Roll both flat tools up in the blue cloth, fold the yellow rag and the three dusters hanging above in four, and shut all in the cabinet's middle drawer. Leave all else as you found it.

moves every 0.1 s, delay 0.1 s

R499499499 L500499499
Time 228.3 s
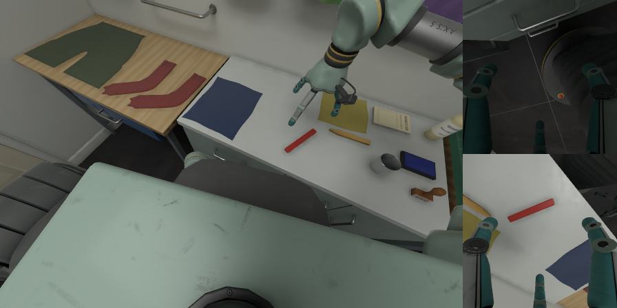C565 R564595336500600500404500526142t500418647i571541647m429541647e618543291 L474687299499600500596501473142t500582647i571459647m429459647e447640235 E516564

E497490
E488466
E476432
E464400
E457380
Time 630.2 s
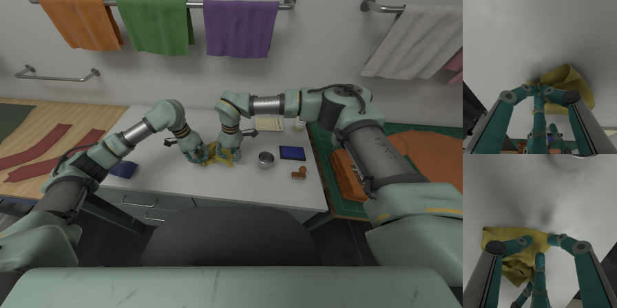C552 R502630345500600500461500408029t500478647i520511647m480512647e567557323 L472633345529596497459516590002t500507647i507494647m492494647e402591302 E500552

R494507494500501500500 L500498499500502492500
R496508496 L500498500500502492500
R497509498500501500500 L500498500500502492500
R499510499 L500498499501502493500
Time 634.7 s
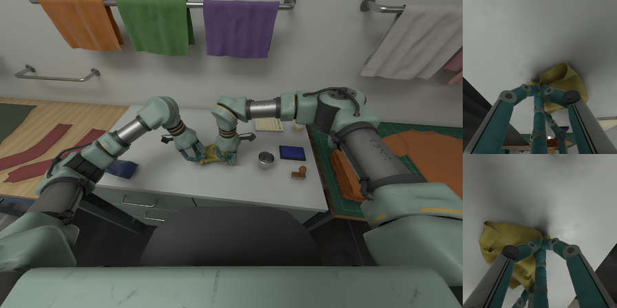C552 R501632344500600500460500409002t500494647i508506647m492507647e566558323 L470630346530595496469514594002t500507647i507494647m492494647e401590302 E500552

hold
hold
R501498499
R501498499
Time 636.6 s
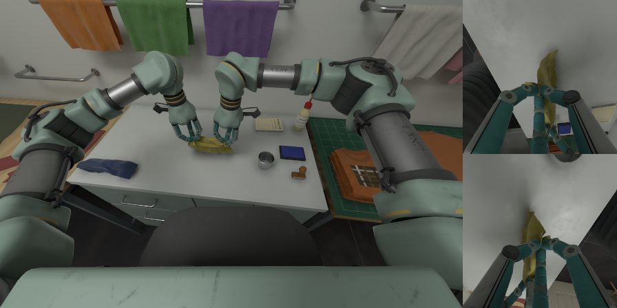C552 R499602347490599501463498407002t500494647i508506647m492507647e571540321 L467602351510599499477504597002t500507647i507494647m492494647e404560313 E500552

R499466501 L499465500e503479503
R499473500 L500473500
R500483499 L500483499
hold
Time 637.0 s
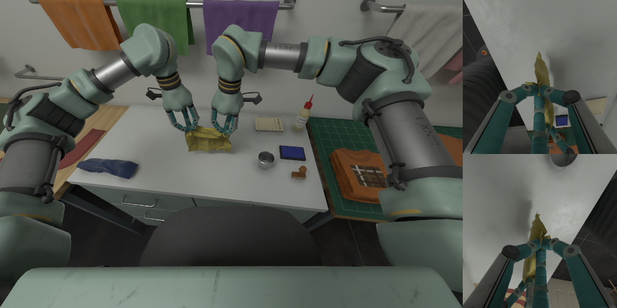C552 R498592347490599501463498407002t500494647i508506647m492507647e570534321 L466592351510599499477504597002t500507647i507494647m492494647e405554314 E500552

hold
hold
hold
hold
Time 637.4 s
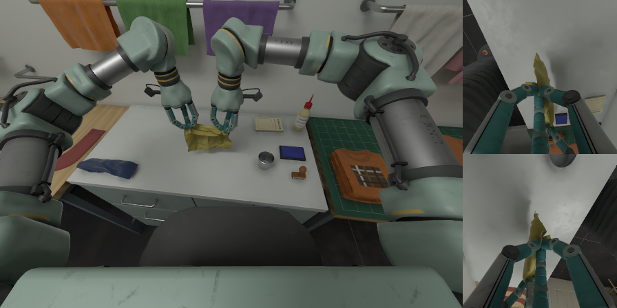C552 R498591347490599501463497407002t500494647i508506647m492507647e570533320 L466591351510599498477504597002t500507647i507494647m492494647e405553313 E500552

hold
hold
hold
hold
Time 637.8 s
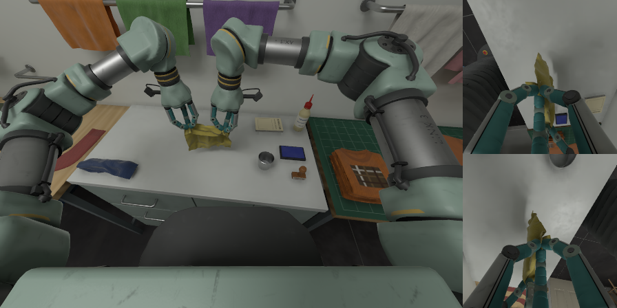C552 R498591347490599501463498407002t500494647i508506647m492507647e570533320 L466591351510599498477504597002t500507647i507494647m492494647e405553313 E500552

hold
hold
hold
hold
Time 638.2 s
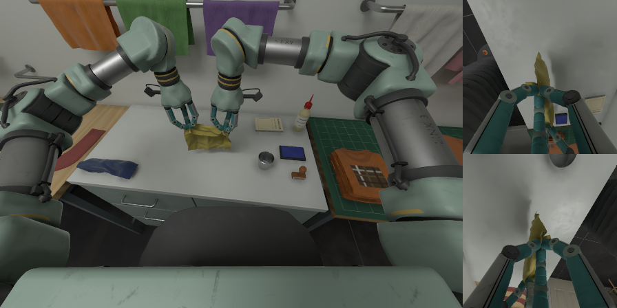C552 R498591347490599501463497407002t500494647i508506647m492507647e570533320 L466591351510599498477504597002t500507647i507494647m492494647e405553313 E500552

hold
hold
hold
hold
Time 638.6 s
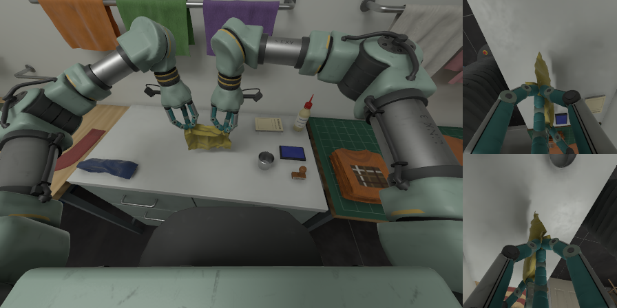C552 R498591347490599501463497407002t500494647i508506647m492507647e570534320 L466591351510599498477504597002t500507647i507494647m492494647e405553313 E500552

hold
hold
hold
hold
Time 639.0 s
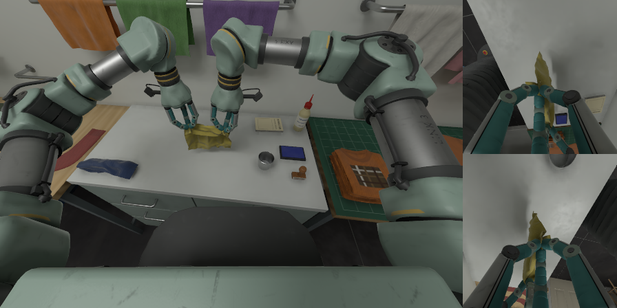C552 R498591347490599501463497407002t500494647i508506647m492507647e570534320 L466591351510599498477504597002t500507647i507494647m492494647e405553313 E500552

hold
hold
hold
hold
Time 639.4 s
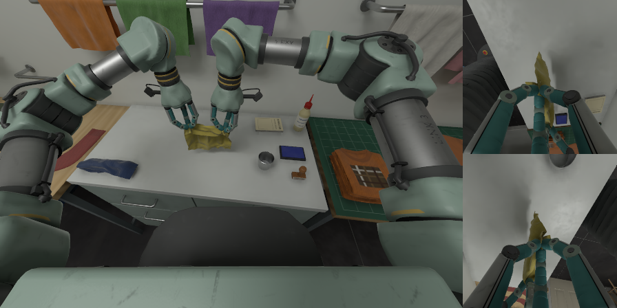C552 R498591347490599501463497407002t500494647i508506647m492507647e570534320 L466591351510599498477504597002t500507647i507494647m492494647e405553313 E500552

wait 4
R501499497 L501498497
R500499495 L501498495
R500499491 L500498491
R500499487 L499499487
